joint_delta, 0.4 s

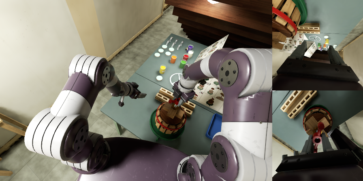R joints -9 10 29 105 0 36 -120, 396 -139 364, -1 0 -100, -77 -63 1, 29. L joints -3 1 71 89 -56 -28 25, 466 79 294, 52 -42 -74, 62 79 -1, 74. Torso joints 885. Base. Camera 13 14 969, 56 11 -82, 19 -98 0

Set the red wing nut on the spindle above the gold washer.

R499515515500500470502490 B500500500
